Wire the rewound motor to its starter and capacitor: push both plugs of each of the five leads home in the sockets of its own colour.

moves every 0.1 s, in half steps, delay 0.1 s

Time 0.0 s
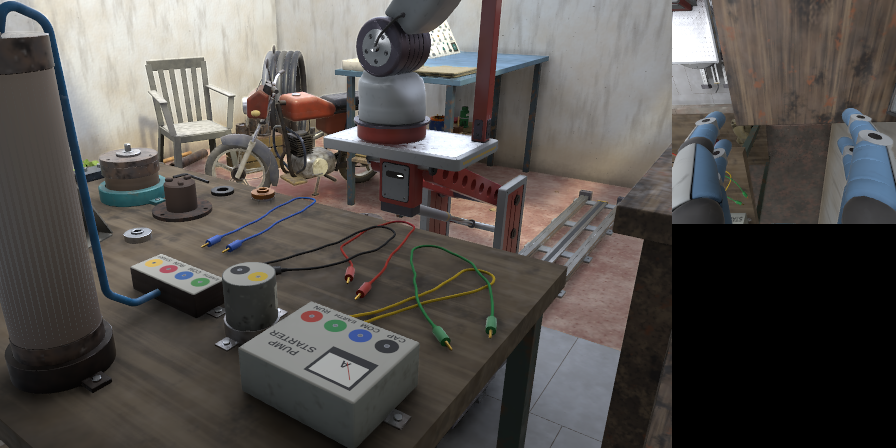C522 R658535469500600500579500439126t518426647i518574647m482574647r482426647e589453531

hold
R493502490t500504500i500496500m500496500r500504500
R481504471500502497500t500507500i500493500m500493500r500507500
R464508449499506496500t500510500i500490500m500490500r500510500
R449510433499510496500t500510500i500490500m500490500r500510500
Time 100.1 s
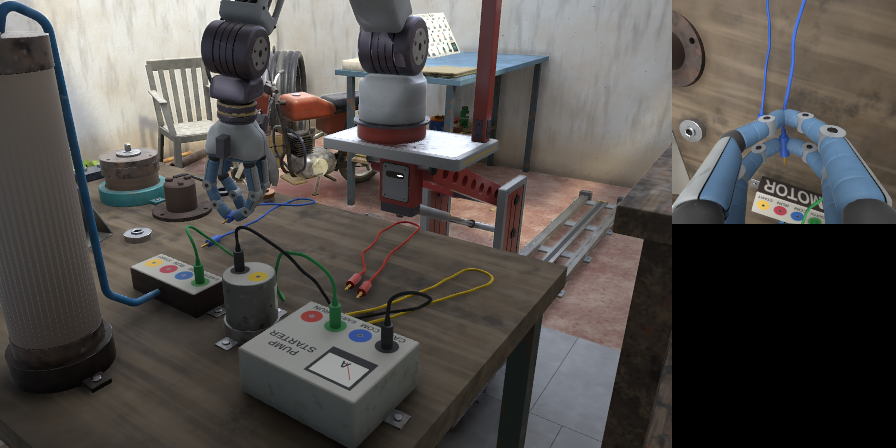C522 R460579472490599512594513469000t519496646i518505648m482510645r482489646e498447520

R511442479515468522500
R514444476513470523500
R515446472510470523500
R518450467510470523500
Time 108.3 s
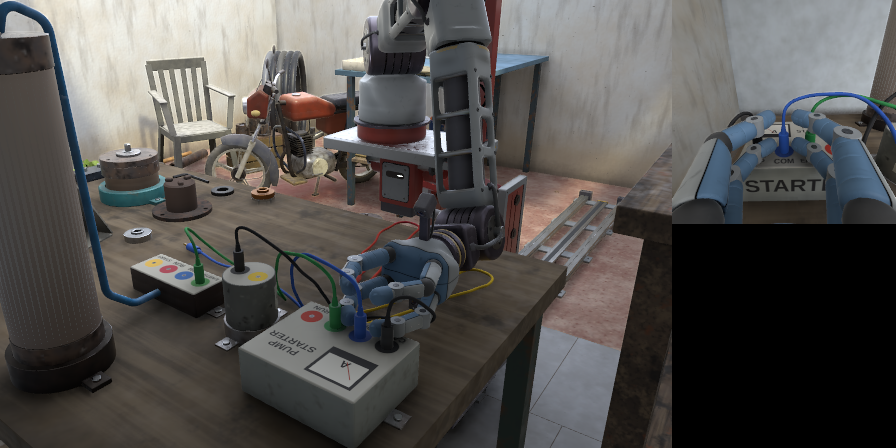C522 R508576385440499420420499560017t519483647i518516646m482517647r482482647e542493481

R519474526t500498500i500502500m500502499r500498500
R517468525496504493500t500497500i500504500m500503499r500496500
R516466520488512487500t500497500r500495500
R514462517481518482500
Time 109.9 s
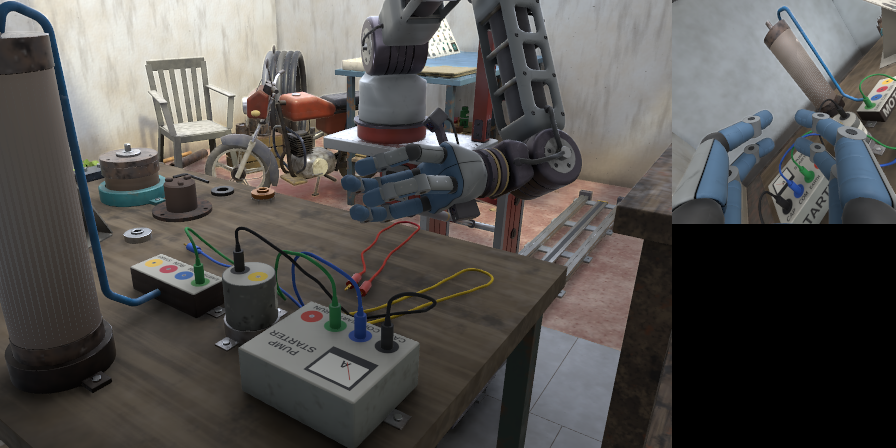C522 R506550405407500464472566570024t519480647i518520647m482520646r482480647e552479489

R472490532475528485500
R472492532475528485500
R472494532474528486500
R471496530474528486500
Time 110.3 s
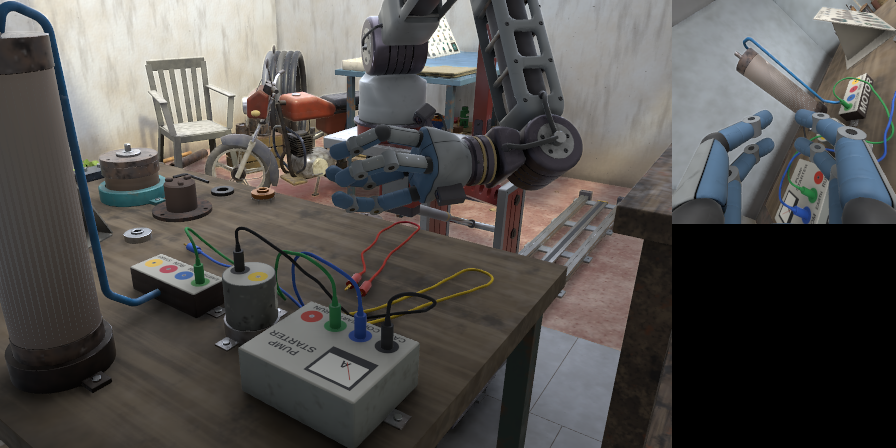C522 R500548412402504482493580559024t519480647i518520647m482520646r482480647e550478489

R471496530474528486500
R471496530474528489500
R471498530474528489500
R472500529474528489500
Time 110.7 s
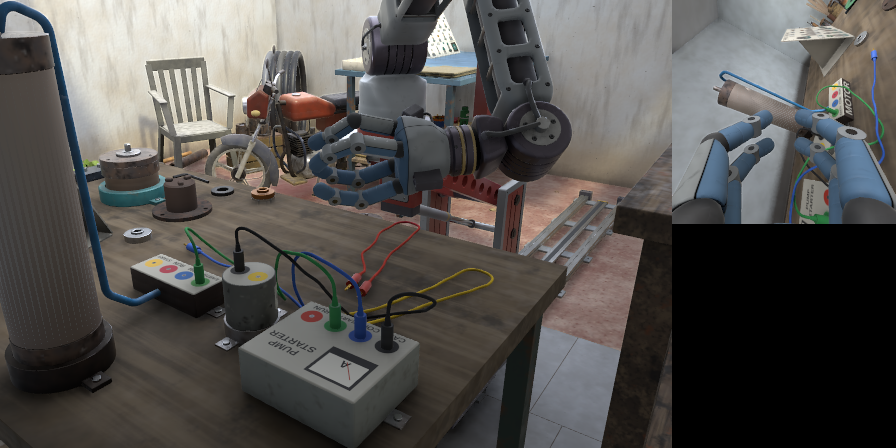C522 R494548419401511501510590542024t519480647i518520647m482520646r482480647e546477488

R471498530474528489500
R469500529475530491500
R469500529473530492500
R471502527473530492500
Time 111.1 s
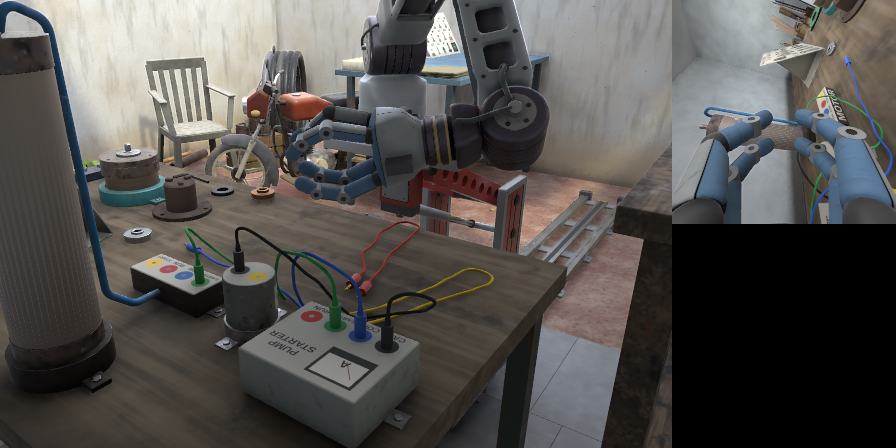C522 R488548426404519518523595521024t519480647i518520647m482520646r482480647e542477488

R471500527473528492500
R469500526473528492500
R468500527473530492500
R469502526473530492500
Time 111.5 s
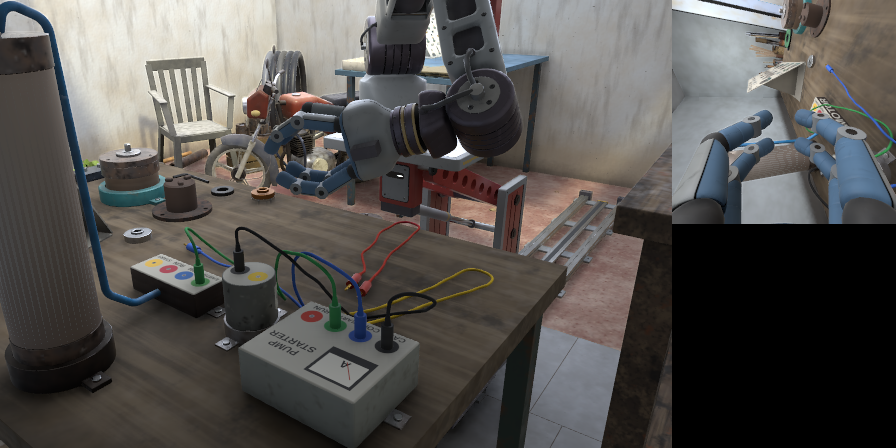C522 R482548432410529533530595497024t519480647i518520647m482520646r482480647e536475489

R469502526475530493500
R469502526475530493500
R468502527473530492500
R468502527473530492500
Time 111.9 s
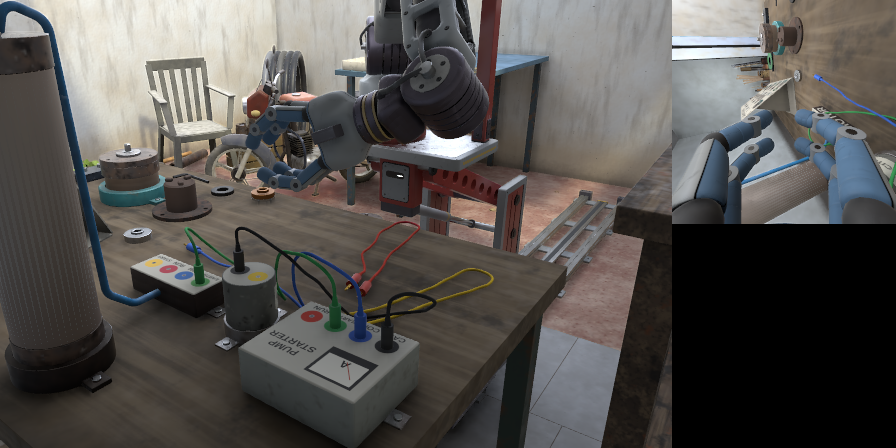C522 R476549438420541544531591472024t519480647i518520647m482520646r482480647e529473490

R468504527475530493500
R469506526475530493500
R469506526473530492500
R467506526473530492500
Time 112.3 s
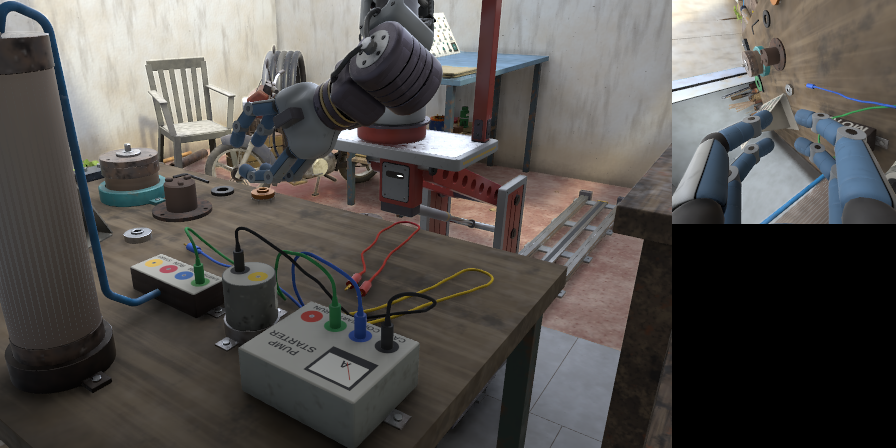C522 R470551444433553552526582450024t519480647i518520647m482520646r482480647e522469492

R467508526473530492500
R468510524475530491500
R468510524475530491500
R468512524475530491500
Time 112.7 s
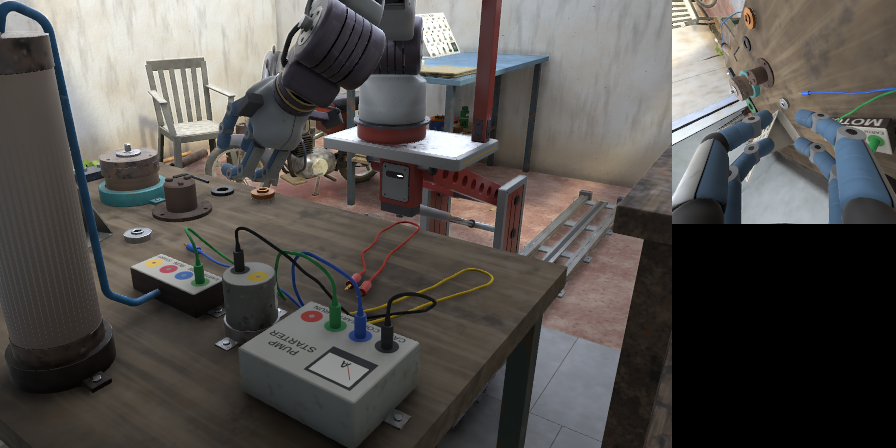C522 R464553449448566553518570431024t519480647i518520647m482520646r482480647e514465496

R468514524475530491500
R468516524475530491500
R469518523475530491500
R469520523475530491500
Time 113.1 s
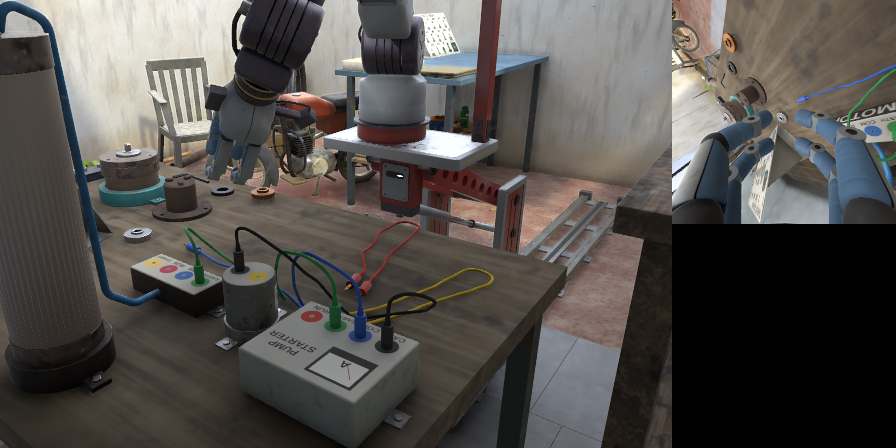C522 R458557454463578550505555417024t519480647i518520647m482520646r482480647e507462501

R472520520475528491500
R481514512483518494500
hold
hold
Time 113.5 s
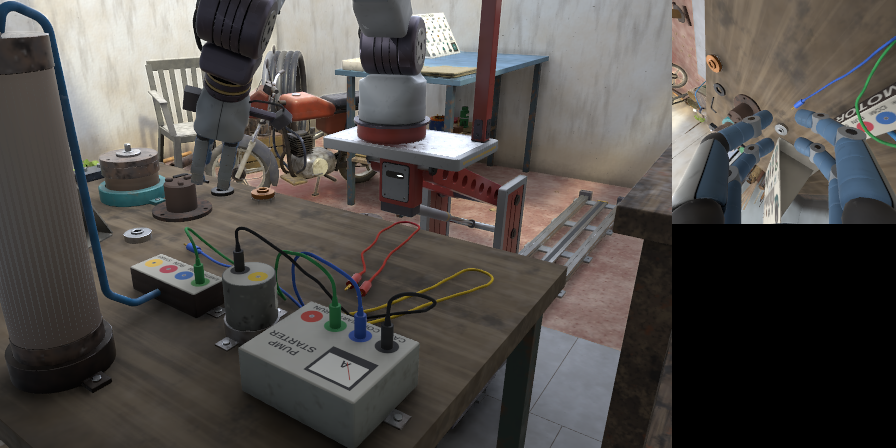C522 R454560457473585545495545411024t519480647i518520647m482520646r482480647e502459505

hold
R490510507492512497500
R478522515480524494500
R472530520475530491500
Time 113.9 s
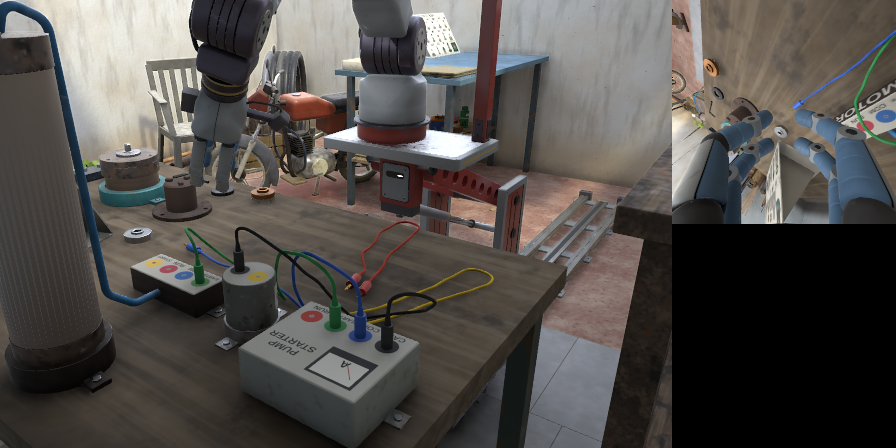C522 R452562458478589541489540409024t519480647i518520647m482520646r482480647e499458507

R477532516475530491500
R478534515475532491500
R480536513476532492500
R481538512476532492500
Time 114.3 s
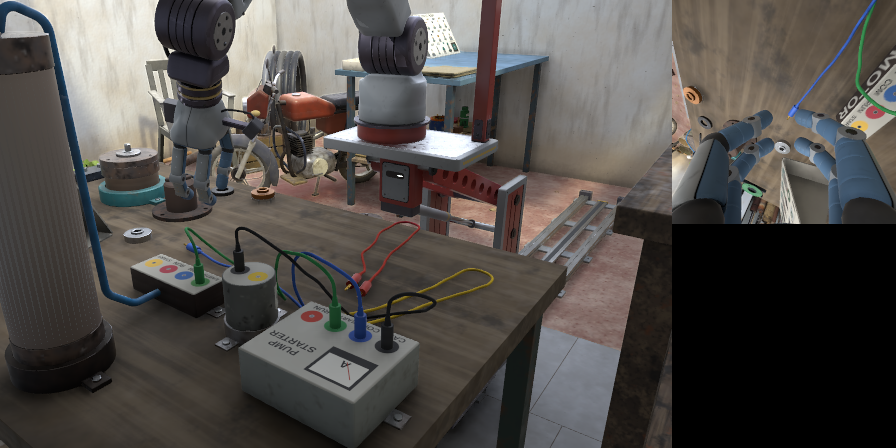C522 R448569461492596528470524408024t519480647i518520647m482520646r482480647e493457512

R483540508475532493500
R486538508476532495500
R488540505476532495500
R490542504476532495500
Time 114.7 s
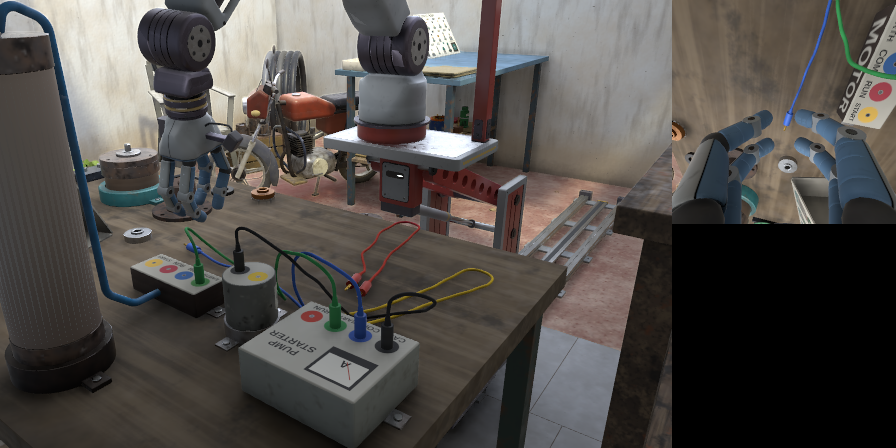C522 R446578462500599512450511414024t519480647i518520647m482520646r482480647e488456515

R491542505479532495500
R494538503480530496500
R496532501485526498500
R497518500
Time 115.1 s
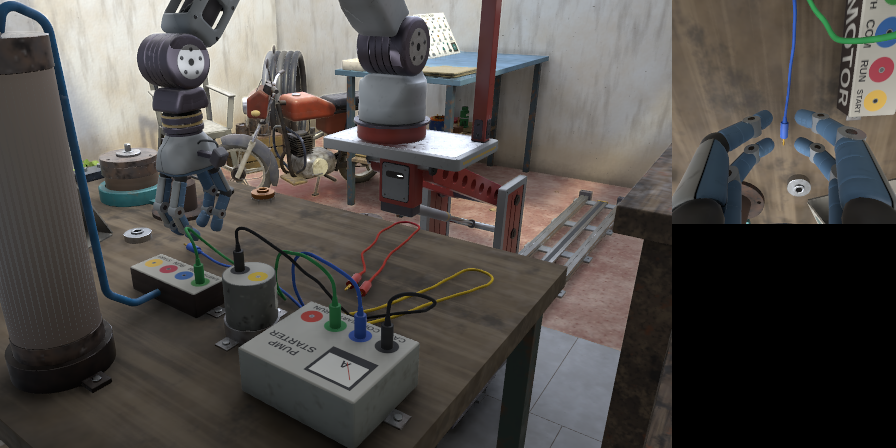C522 R445585462504600498433501426024t519480647i518520647m482520646r482480647e484457517

R500508500497504500500
hold
hold
hold
R501516499500502500500
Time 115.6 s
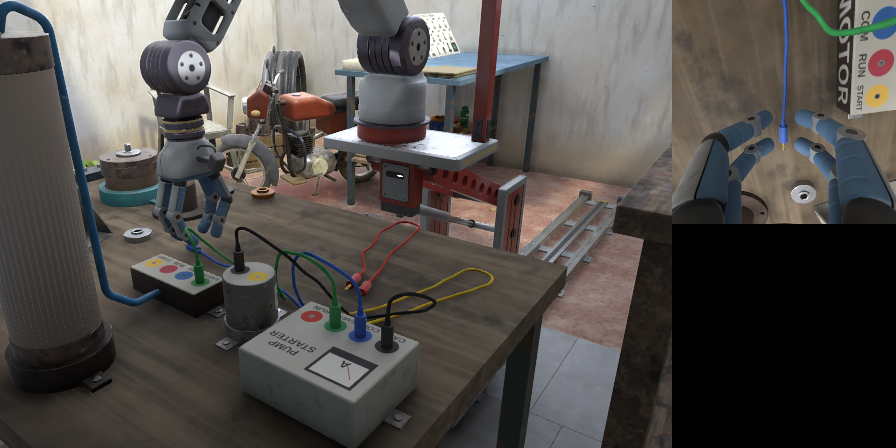C522 R445586462504600497431500427024t519480647i518520647m482520646r482480647e483457517

R503534500t500502500i500498500m500499500r500502500
R503540500t500505500i500495500m500495500r500506500
R501530499
R500518500t500505500i500495500r500506500
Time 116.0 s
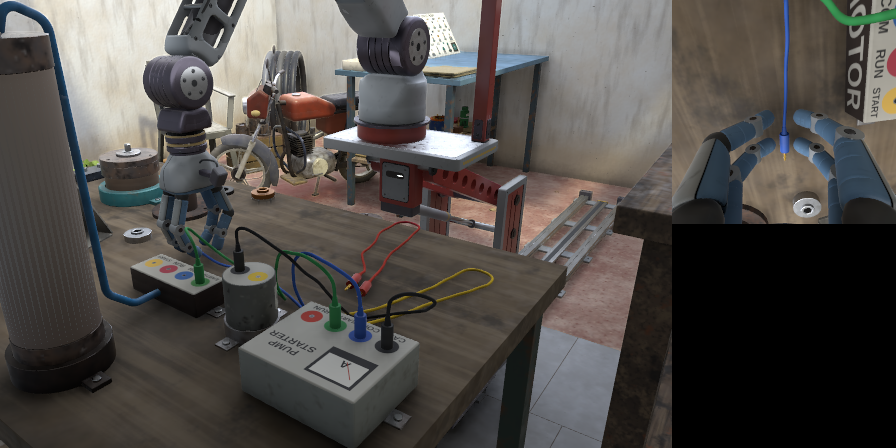C522 R445593462504600497431500428017t519484647i518517647m482517646r482484647e482461515

R500510500t500505500i500495500m500495500r500506500
R500506500499500499500t500505500i500495500m500495500r500505500
Rt500505500i500495500r500505500
Rt500505500i500495500m500501500r500501500
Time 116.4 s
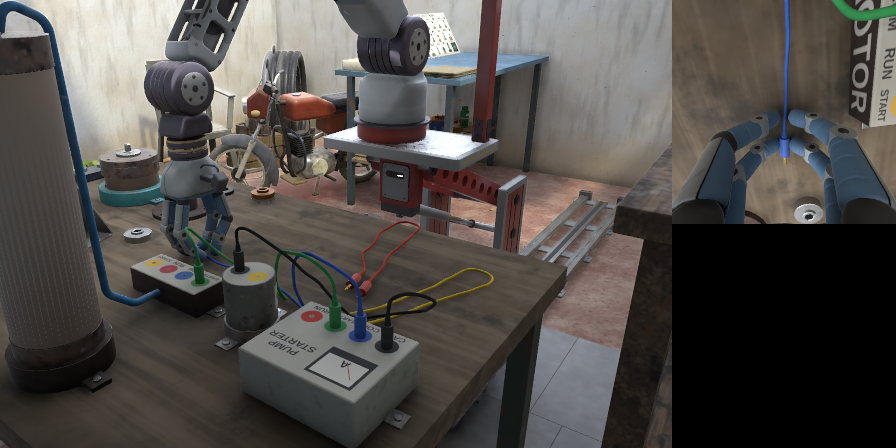C522 R445594462504600497430500428006t519490647i518511647m482513647r482487647e482461515

R499506499t500505500i500495500m500501500
Rt500505500i500495500
Rt500505500i500495500
Rt500506500i500494500
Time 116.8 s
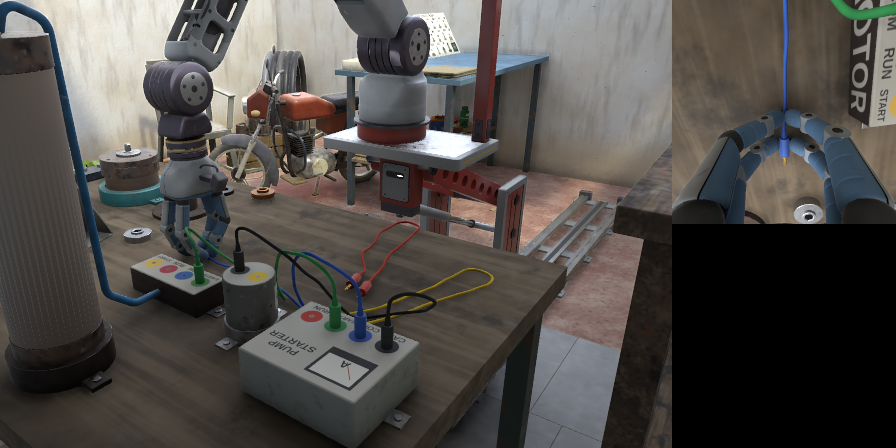C522 R445594462504600497430501428000t519494647i518508648m482514646r482487647e482461515

Ri500493499r500501500
Rt500504499i500495498m500498500r500502500
Rt500517491i500476487m500479491r500521491
Rt500529481i500461472m500463478r500537478
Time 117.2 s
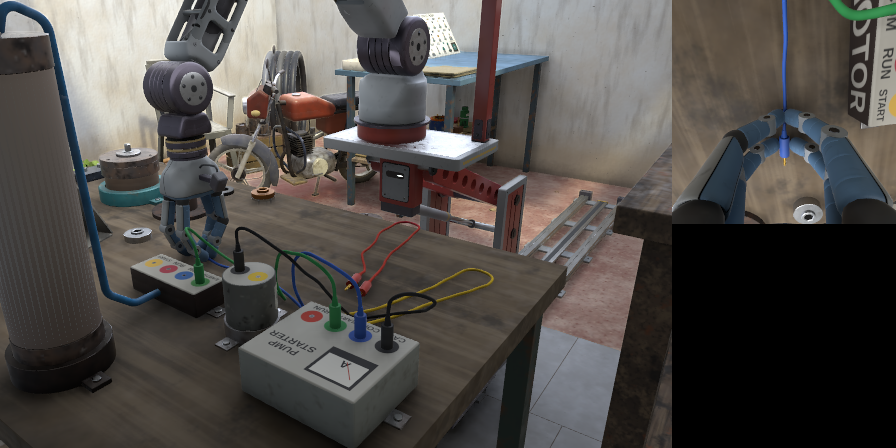C522 R445594462504600497430500428000t518495648i518507648m482512646r482488646e482461515

Rt500536472i500451458m500455465r500546465
Rt500535473i500452459m500456466
Rt500533474r500544466
R500502500t500533475
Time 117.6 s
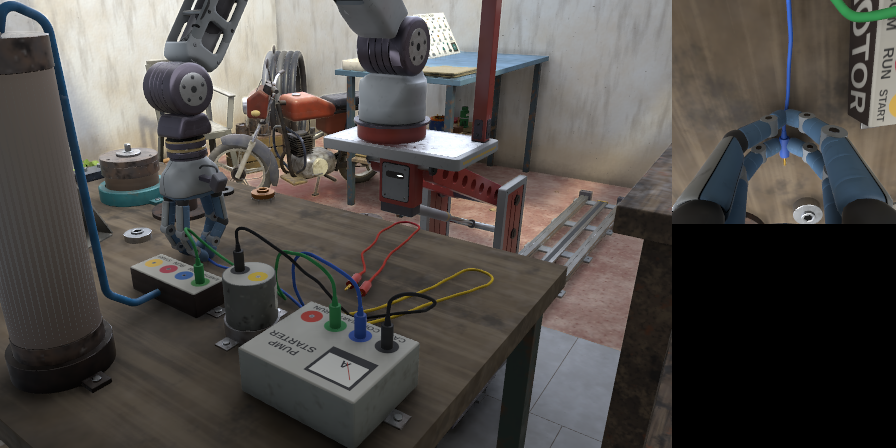C522 R445594462504600496430500428000t519498647i518507648m482510645r482490646e481461515

R500494500
R500482500m500457467
R499464499494504497500
R497450500488508492500
R496440501479510487500
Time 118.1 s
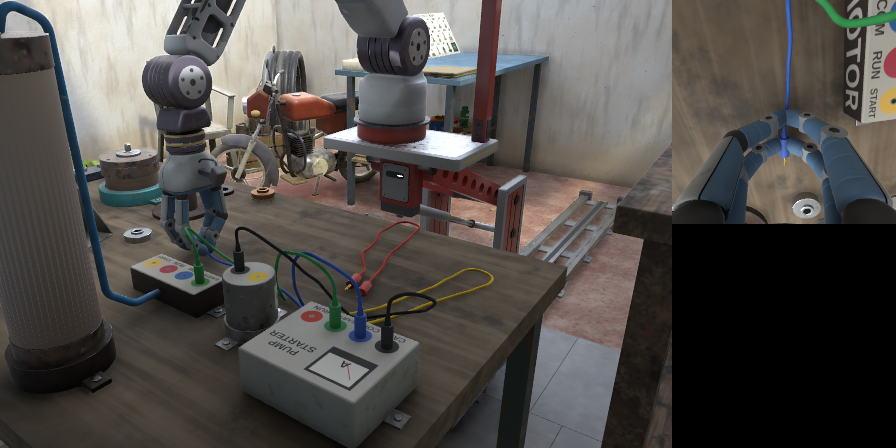C522 R445589461505600494429499429000t519498647i518507648m482510645r482490646e482457518

R497438500474514483500
R497438497470516482500
R497438494468516483500
R497440491468514483500
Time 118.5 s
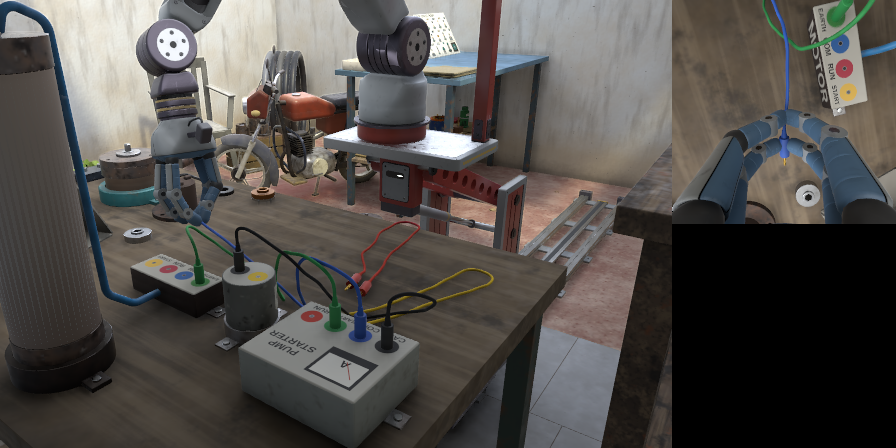C522 R445576461514595474422495437000t519498647i518507648m482510645r482490646e482450528

R498442489467514485500
R499446484468514486500
R501448477466516487500
R504454469465516486500
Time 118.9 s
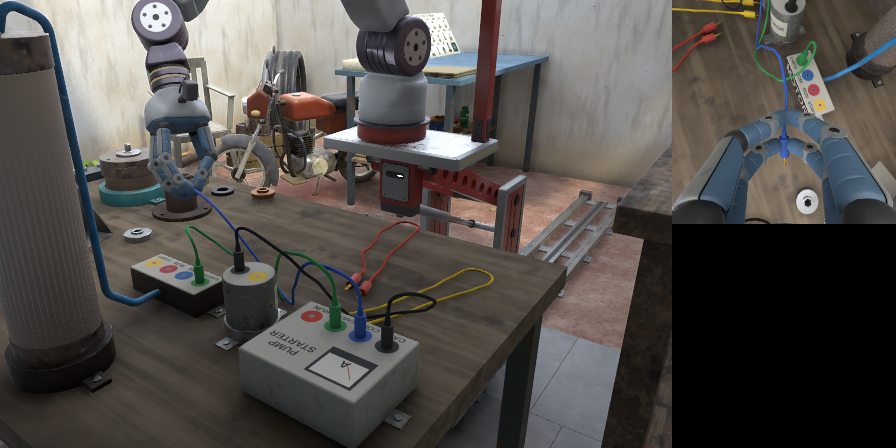C522 R444564457519585451415489448000t518498647i518507648m482510645r482490646e483445535

R504460463465514486500
R504470458466514487500
R504480455467514485500
R506490451467514485500
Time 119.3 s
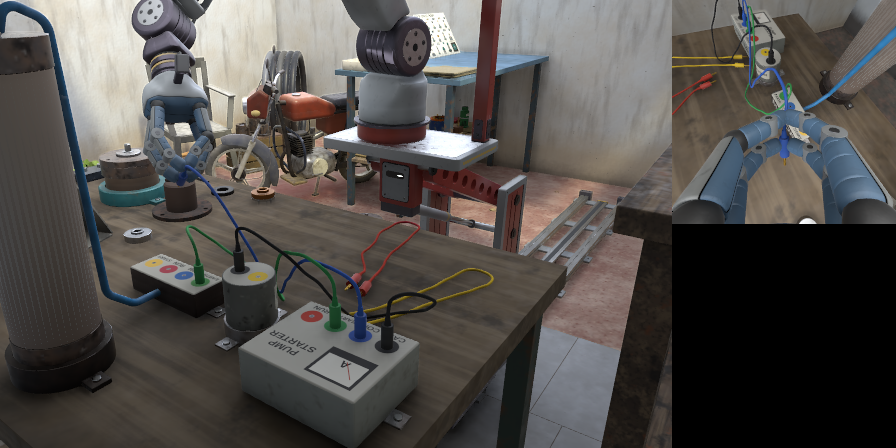C522 R445556449520569430409486460000t518498647i518507648m482510645r482490646e482445536

R505498449467514485500
R508506449467514485500
R506512451467514482500
R507520452467514482500
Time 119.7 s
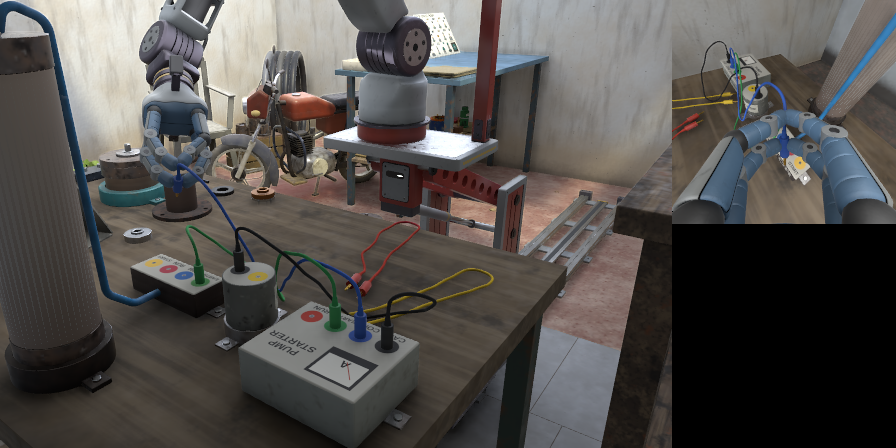C522 R446555438519549415405488472000t519498646i518507648m482510645r482490646e477452530

R506530456467516485500
R506540465467516485500
R504548472468518483500
R503556483469520485500
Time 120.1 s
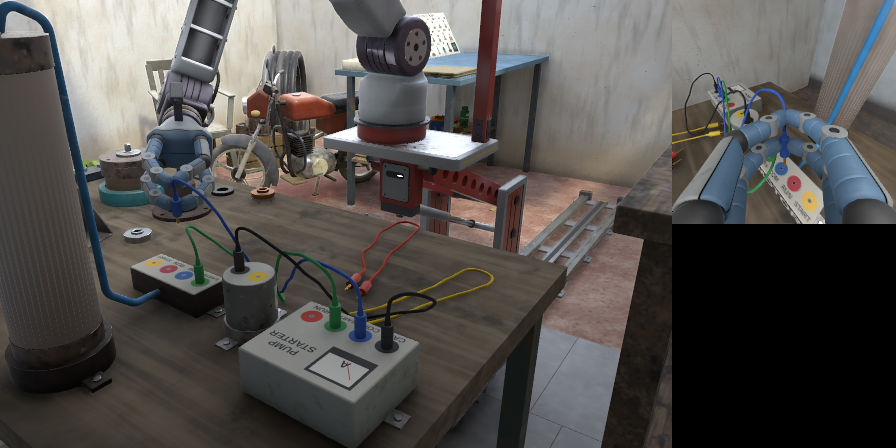C522 R447561429513526404401494485000t519498646i518507648m482510645r482490646e471464520

R503558492471520489500
R503550500473520492500
R503534503478518494500
R503516503486510497500
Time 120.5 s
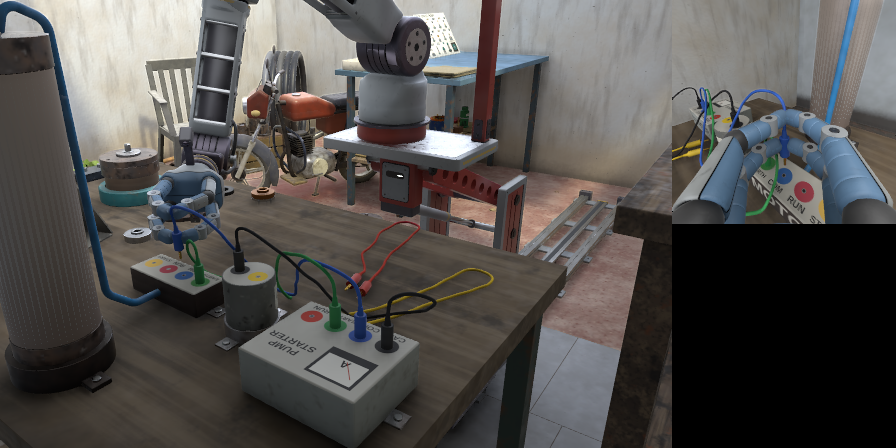C522 R447571427502508400400500498000t518498646i518507648m482510645r482490646e468476513

R500506500494504500500
hold
hold
hold
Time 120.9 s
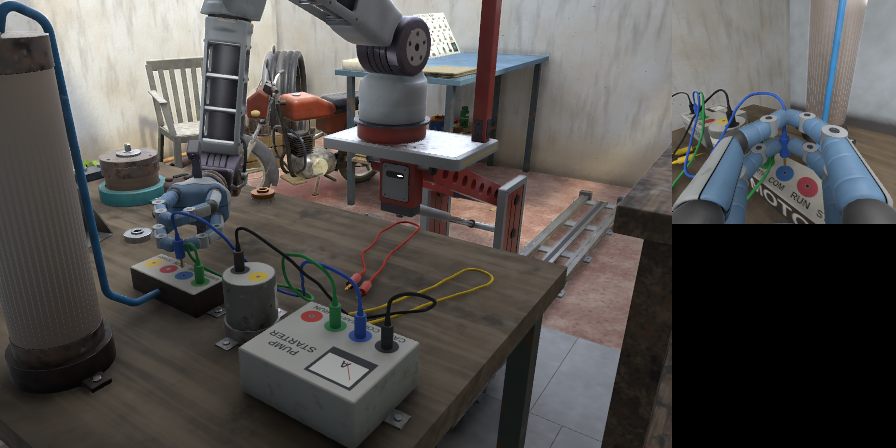C522 R447573428497502400400501503000t518498646i518507648m482510645r482490646e468481510

R501508501
R501516501
R501518501
R501516501
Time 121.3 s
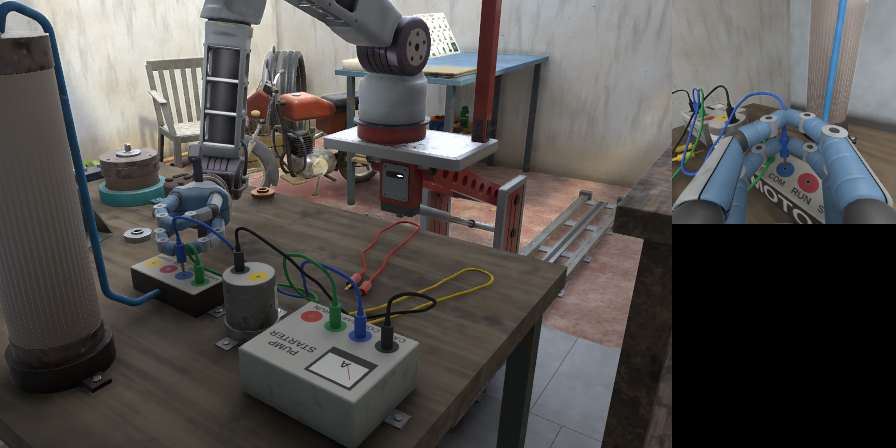C522 R447575428497502400400501503000t518498646i518507648m482510645r482490646e467483510

R500514503
R500514503
R500516503
R500522503
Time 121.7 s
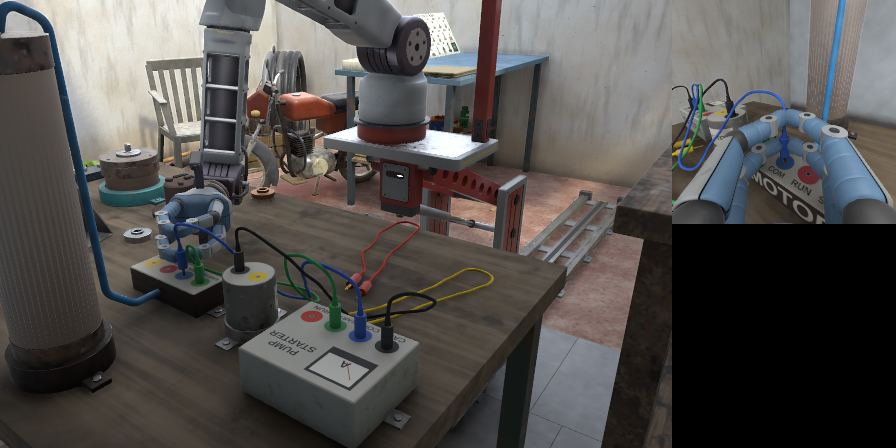C522 R447577428497501400400500503000t518498646i518507648m482510645r482490646e466485509

R500526503
R501526501
R501532501
R501536504
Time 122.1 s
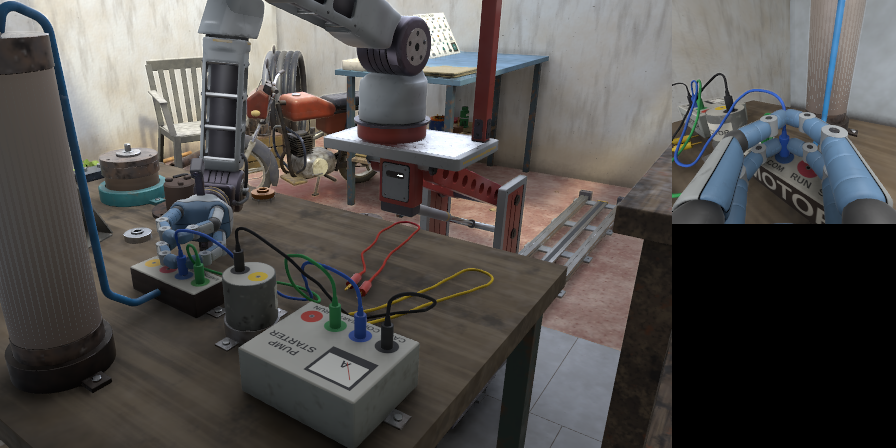C522 R447580429497501400400500503000t519498646i518507648m482510645r482490646e466487508

R500530503
R501530501
hold
hold
R501516501
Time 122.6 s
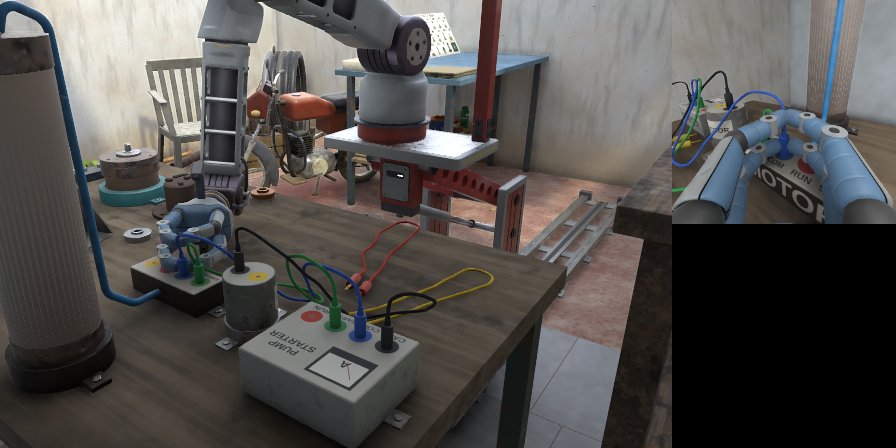C522 R447580429497499400400500503000t519498646i518507648m482510645r482490646e465489508

R501506501
R500500500
R500498500
R500498500
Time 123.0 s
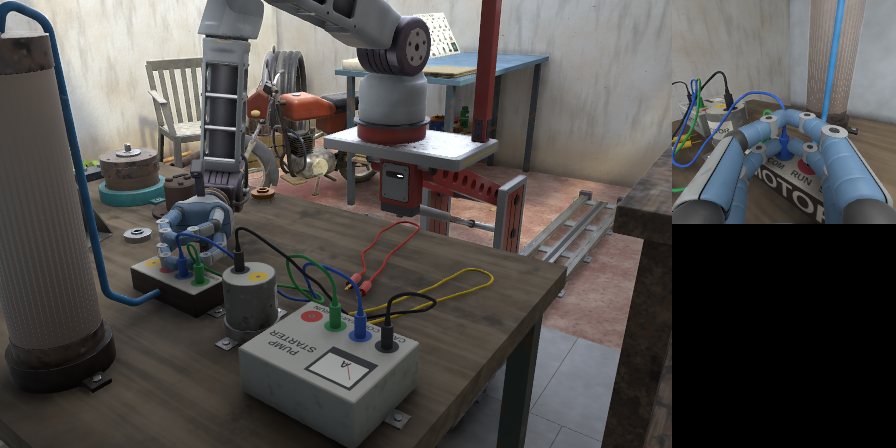C522 R447580429497501400400501503000t519498646i518507648m482510645r482490646e465487508

R500498500
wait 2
R500504500
R500508500t500532476i500453460m500457468r500543467
R500508500t500522484i500463473m500467479r500533478
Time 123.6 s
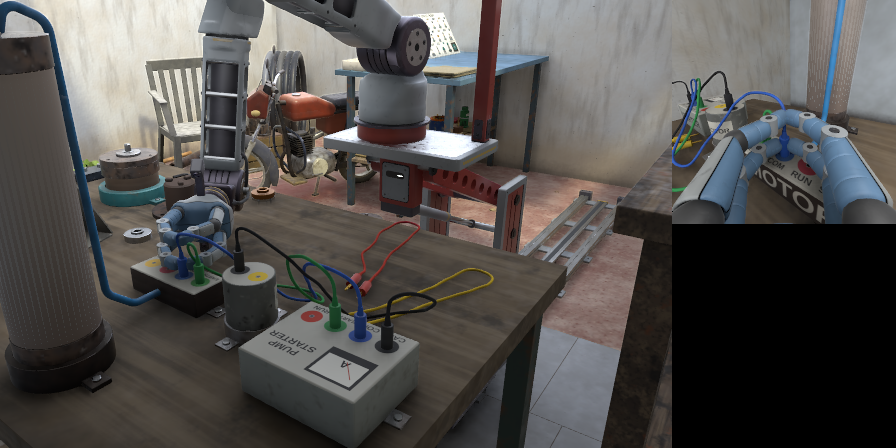C522 R447580429497501400400500503000t518498646i518507648m482510645r482490646e465487508

Rt500500495i500489491m500489494r500511494
Rt500484500i500510499m500507501r500493501
Rt500482501i500515500m500510501r500490501
Rt500484502i500516501m500511501r500489501
